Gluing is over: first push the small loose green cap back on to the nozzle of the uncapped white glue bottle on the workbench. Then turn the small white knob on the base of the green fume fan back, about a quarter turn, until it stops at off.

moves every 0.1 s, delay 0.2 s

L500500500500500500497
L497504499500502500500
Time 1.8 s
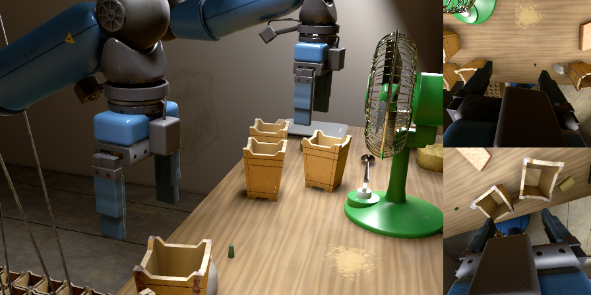C519 R479570382500600500452500412094e410537415 L543561463500600500452500412094e475520500

L492509497500504500490
L484519494500508500500
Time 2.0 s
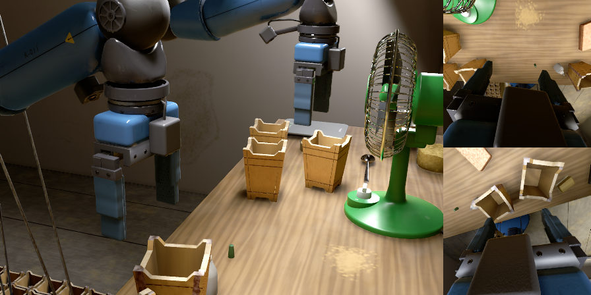C519 R479570382500600500452500412094e410537415 L543561462500600500452500412094e475520500

R499499500 L477528491500512500487
L473534489500515500500
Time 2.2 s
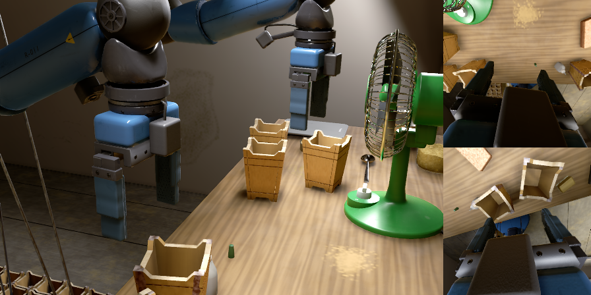C519 R479570382500600500452500412094e410536415 L541564461500600500448500414084e473521500

L471536489500516500492
L471538489500516500500
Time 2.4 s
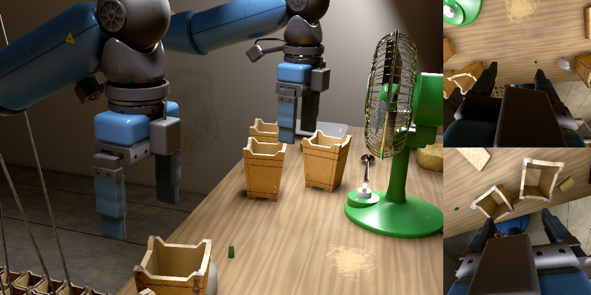C519 R479570382500600500452500412094e410536415 L535571459500600500440500420076e469526500

L471538488500516500492
L471537488500517500500
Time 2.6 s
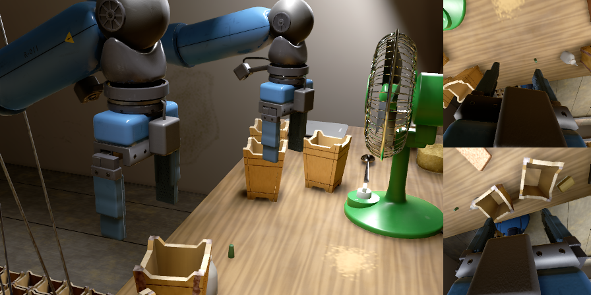C519 R478570382500600500452500412094e410536415 L529580457500600500430500428068e464530500

L471537488500516500493
L472537489499515500500
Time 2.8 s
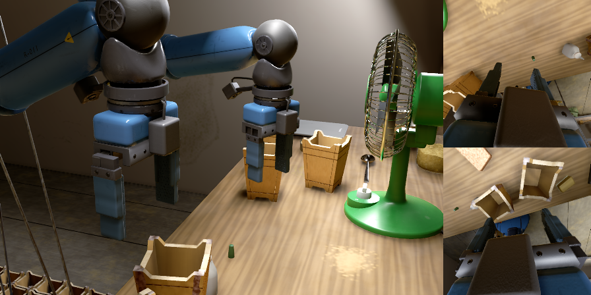C519 R478570382500600500452500412094e410537415 L523588454500600500422500438060e459534500

L473535489499515500497
L477528492500513500500
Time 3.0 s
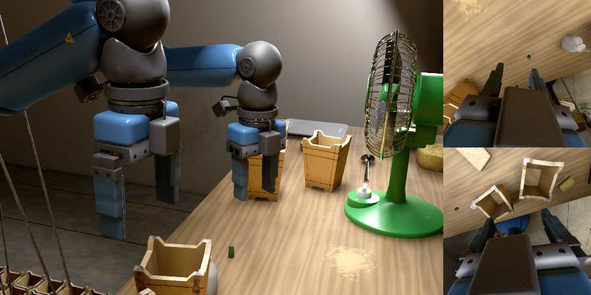C519 R479570382500600500452500412094e410537415 L516597452500600500415500448053e454538501

L485518494500509500500
L492510497
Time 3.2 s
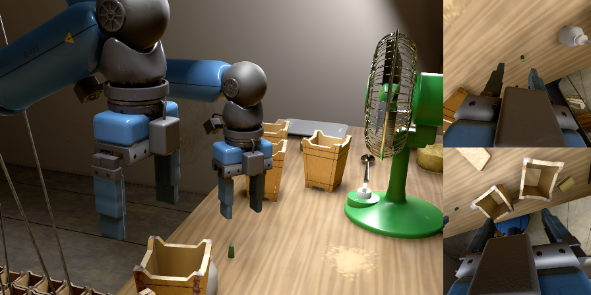C519 R478570382500600500452500412094e410537415 L510604449500600500409500458050e450540501

L497504499500501500500
hold
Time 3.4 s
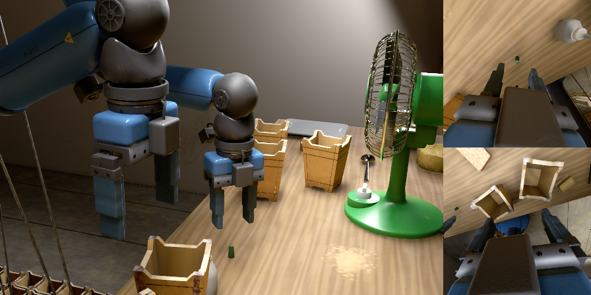C519 R478570382500600500452500412094e410537415 L508607448500600500407500463050e448541501

hold
hold
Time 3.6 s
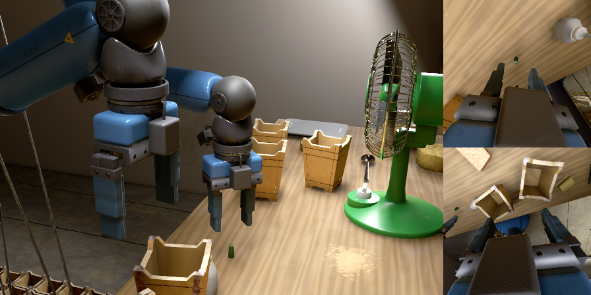C519 R478570382500600500452500412094e410537415 L507608448500600500407500463050e448541501

hold
L500506501500500500493
L500513501500500500484
L501519501
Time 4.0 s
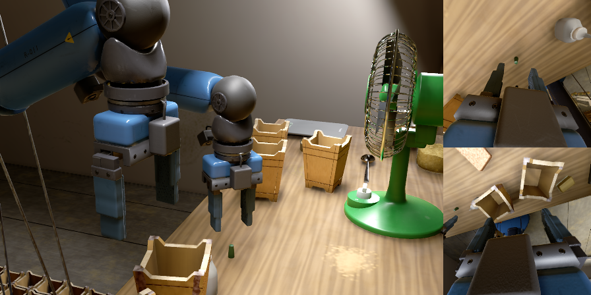C519 R478570382500600500452500412094e410537415 L507608448500600500407500463050e448541501

L501521501500500500488
L501520501
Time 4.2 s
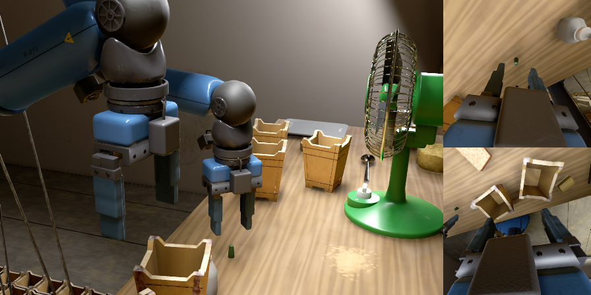C519 R478570382500600500452500412094e410537415 L507611448500600500407500463042e448541501

L500517501
L500514500
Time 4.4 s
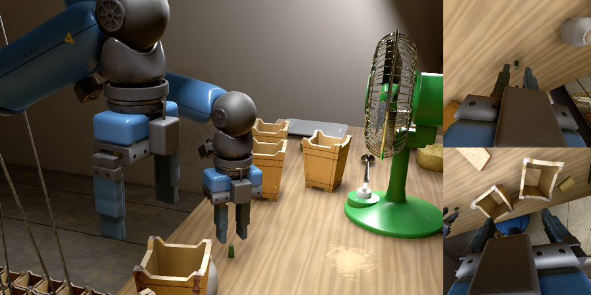C519 R478570382500600500452500412094e410537415 L508616449500600501407500463030e449540500

L500511500
hold
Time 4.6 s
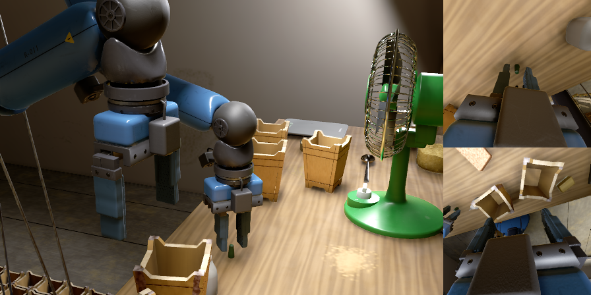C519 R479570382500600500452500412094e410537415 L508620449500600501407500463030e450539499

L499501500
L499500500499500500471
